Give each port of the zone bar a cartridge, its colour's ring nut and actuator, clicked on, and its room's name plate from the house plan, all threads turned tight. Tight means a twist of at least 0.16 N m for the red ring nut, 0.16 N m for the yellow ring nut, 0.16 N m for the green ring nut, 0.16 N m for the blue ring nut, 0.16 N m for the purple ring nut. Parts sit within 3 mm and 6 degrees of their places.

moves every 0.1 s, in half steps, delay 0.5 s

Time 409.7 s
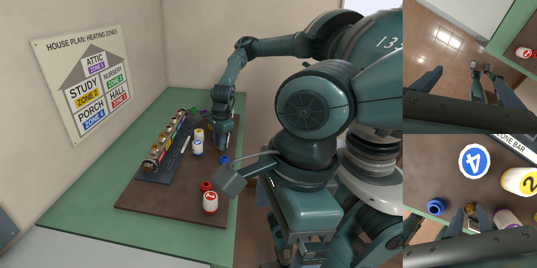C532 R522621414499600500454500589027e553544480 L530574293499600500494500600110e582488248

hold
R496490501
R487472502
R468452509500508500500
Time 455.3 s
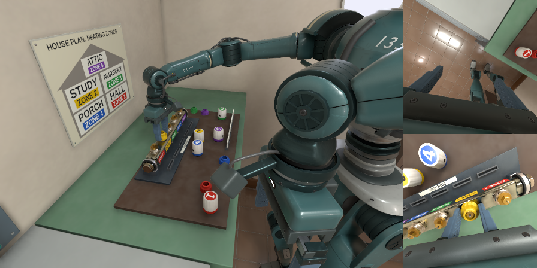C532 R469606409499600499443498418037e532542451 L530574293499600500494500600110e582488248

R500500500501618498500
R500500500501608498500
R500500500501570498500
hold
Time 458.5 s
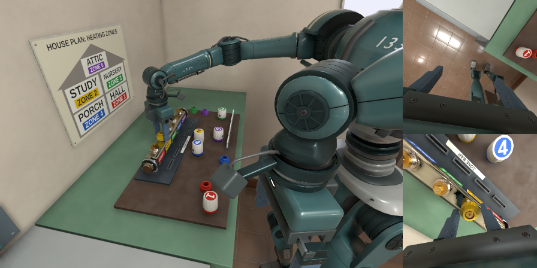C532 R469606409499600499581500441045e531541451 L530574293499600500494500600110e582488248

hold
hold
hold
R500500500500500500460
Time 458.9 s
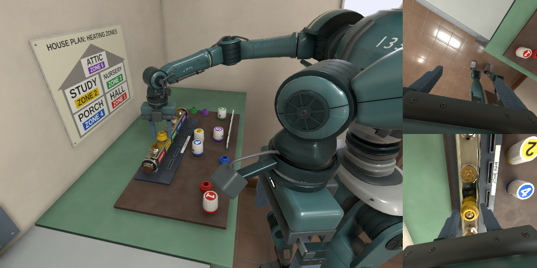C532 R469606409499600500598501519045e531540451 L530574293499600500494500600110e582488248

R500500500500500500460
R500500500500500500461
hold
R500500500500522500500
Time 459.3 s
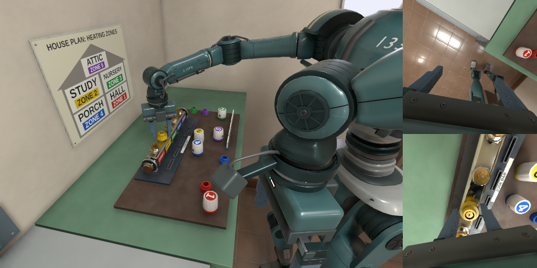C532 R469606409499600500595501530045e531540451 L530574293499600500494500600110e582488248

R500500500500562500500
R500500500500592500500
R500500500500602500500
R500500500500606500500
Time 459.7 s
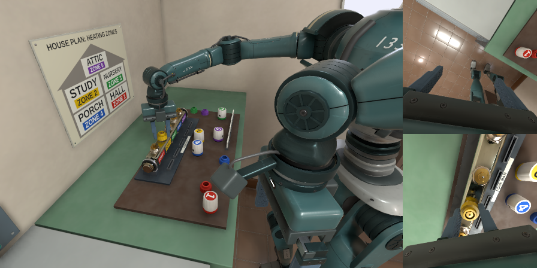C532 R468606409499600499595501530036e531540451 L530574293499600500494500600110e582488248

R500500500500606500500e500496500
R501500498500604500500
R501500498500604500500
R501500498500604500500
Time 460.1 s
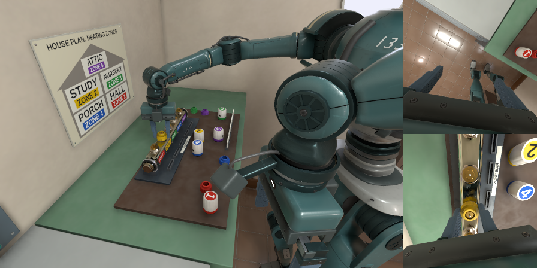C532 R469606409499600500599501484036e531541450 L530574293499600500494500600110e582488248

R501500498500604500500
R501500498500606500500
R501500498500606500500
R501500498500606500500
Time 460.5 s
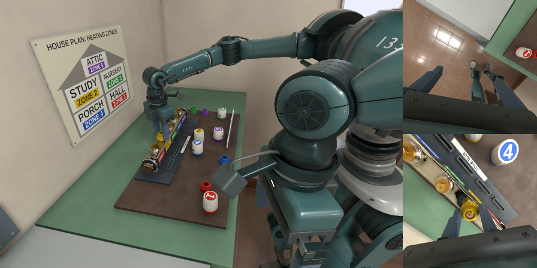C532 R469606409499600500560500420036e531541450 L530574293499600500494500600110e582488248

R501500498500606500500
R501500498500604500500
R501500498500606500500
R501500498500596500500
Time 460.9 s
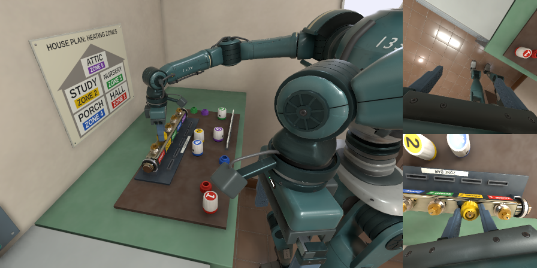C532 R469606409500600499490499401036e531541450 L530574294499600500494500600110e582488248

R501500498502578501500
R501500498502562501500
R501500498500548500500
R501500498500530500500
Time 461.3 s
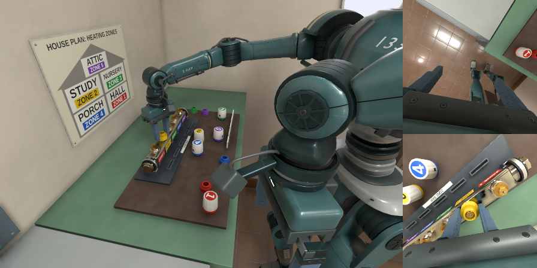C532 R469606409500600499424499435036e532542450 L530574294499600500494500600110e582488248

hold
hold
hold
R501500498500502500513
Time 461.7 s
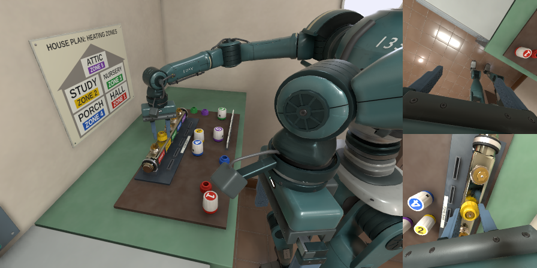C532 R469606409499600500402499482036e532542450 L530574293499600500494500600110e582488248

hold
hold
hold
hold
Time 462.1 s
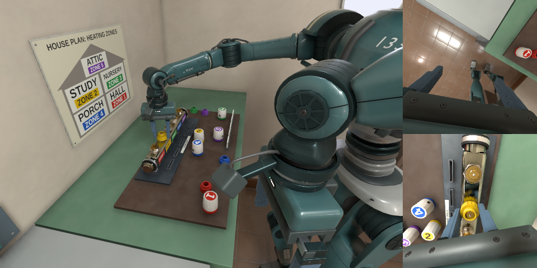C532 R469606409499600500400499491036e532543450 L530574293499600500494500600110e582488248

hold
R499488502
R500474500500498500500
R504464495500484500500
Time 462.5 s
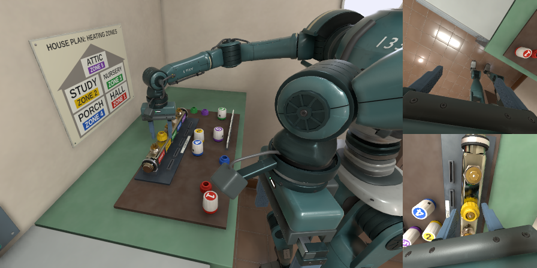C532 R469606409499600500400499492049e532543450 L530574293499600500494500600110e582488248

R513468485500464500500
R524480470498440499500
R537496457499422497500
R546510447501414498500
R551516443500412500500e497500495
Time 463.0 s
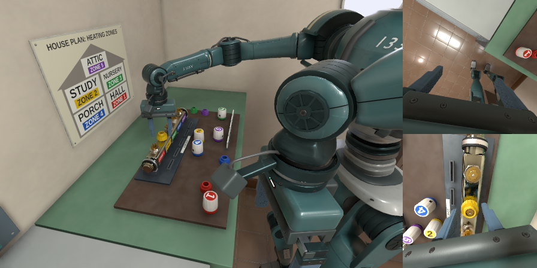C532 R469602409499600500401499487049e532541451 L530574293499600500494500600110e582488248

R553518439500412500500
R552518441500412500500
R552520441501412498500
R552520441501412498500
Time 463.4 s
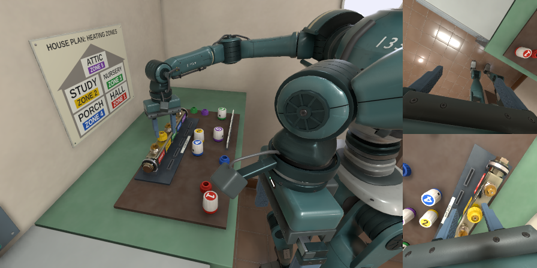C532 R476600401500600499420499440049e532540451 L530574293499600500494500600110e582488248

R553518439498412499500
R553518439498412499500
R552520441498414499500
R552522441500416500500
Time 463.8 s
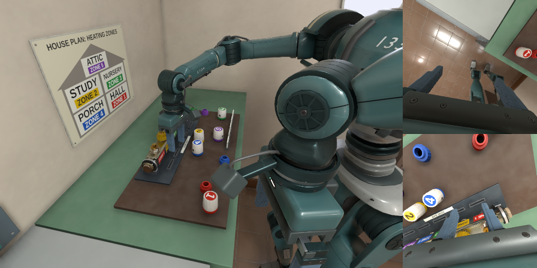C532 R487604388500600500471500404049e531541449 L530574293499600500494500600110e582488248

R546522445500430500500
R540524452500450500500
R532526464498474499500
R520526477
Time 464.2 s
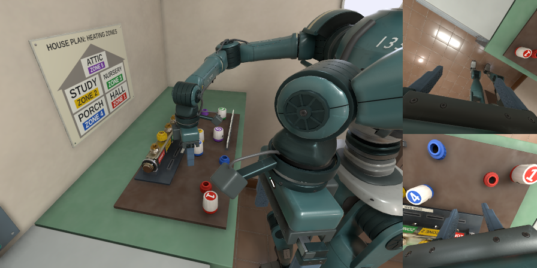C532 R498608375500600500534500406049e529543443 L530574293499600500494500600110e582488248

R509520490500500500500
R503516497
R500508500
hold
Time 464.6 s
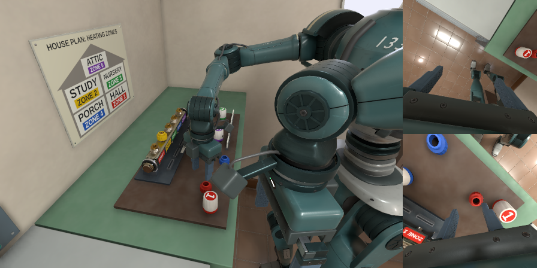C532 R507613365500600500567500426049e528545437 L530574293499600500494500600110e582488248

hold
hold
R500512500
R500526500
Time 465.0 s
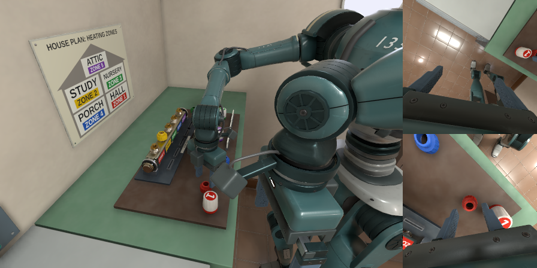C532 R508617364500600500567500426049e529547435 L530574293499600500494500600110e582488248

R502534501
R499532502
R500524500
R502518501
hold
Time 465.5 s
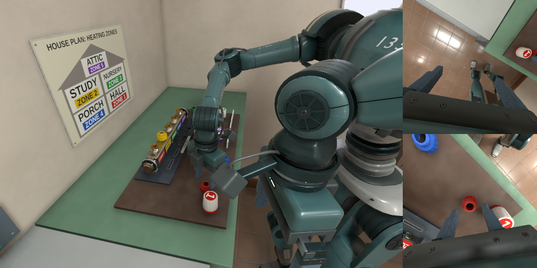C532 R508619364500600500567500426049e529549435 L530574293499600500494500600110e582488248

hold
R498500499
hold
R500500500500500500460
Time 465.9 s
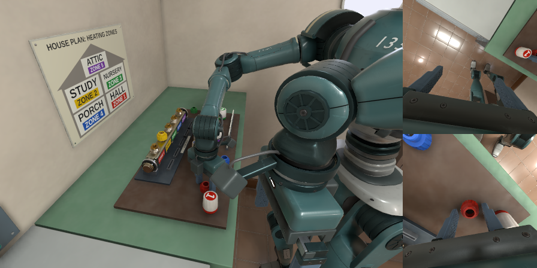C532 R508624364500600500567500426049e530551434 L530574293499600500494499600110e582488248

R500500500500500500460
R500500500500500500460
R500500500500500500490
R500498500500500500490
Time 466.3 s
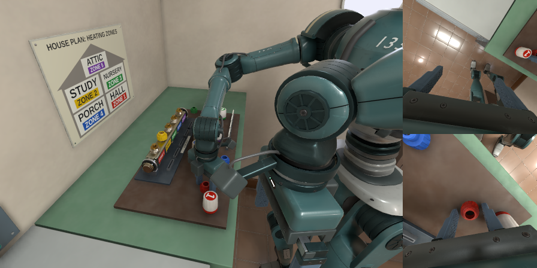C532 R508625364500600500567500426049e530551434 L530574293499600500494499600110e582488248

R497488503500500500490
R490478505500496500500
R479466514500480500500
R468460521500462500500
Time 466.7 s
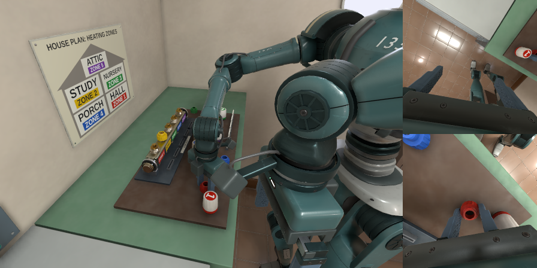C532 R508625364500600500567500426037e530551434 L530574293499600500494500600110e582488248

R455458530500436500500
R447460534501418498500
R443460535501410498500
R442462536500406500500
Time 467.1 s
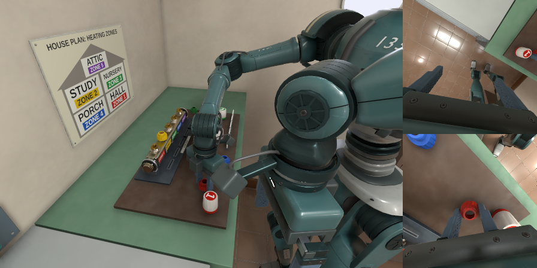C532 R506621365500600500571500430037e529549435 L530574293499600500494499600110e582488248

R442464538500404500500
R442464536500406500500
R441464536500406500500
R440464538500406500500
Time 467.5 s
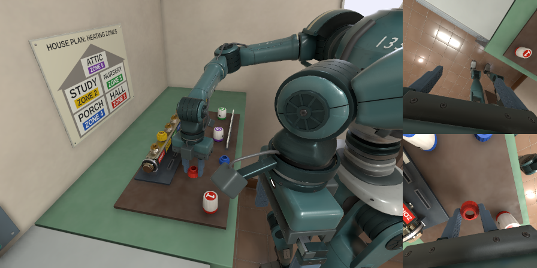C532 R495612372500600500597500476037e528543438 L530574293499600500494500600110e582488248

R442464536500406500500
R442464536500408500500
R445470535500424500500
R450478533500444500500
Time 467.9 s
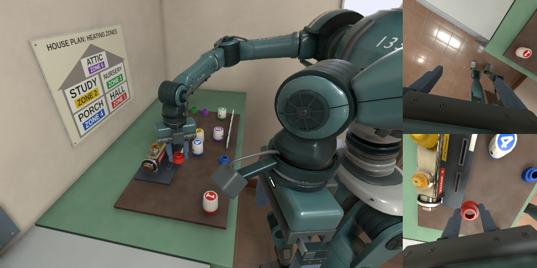C532 R483604380500600500590500543037e528538440 L530574293499600500494500600110e582488248

R458490527500468500500
R473502519
R487510508
R495512503
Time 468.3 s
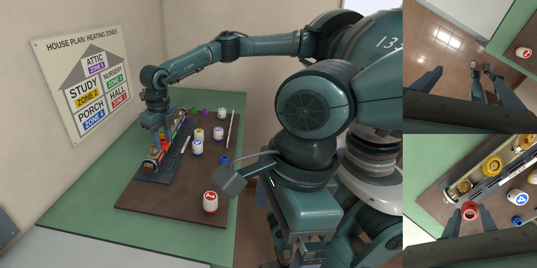C532 R471597388500600500549500587037e527534438 L530574293499600500494500600110e582488248

hold
hold
hold
R500510500
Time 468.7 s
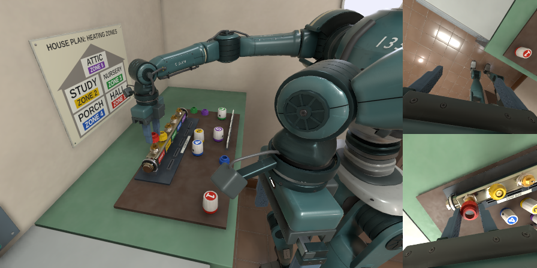C532 R465596392500600499536501593037e526534435 L530574293499600500494500600110e582488248

R502518501499500502500
R502524501
R500524500
R500522500
R500520500
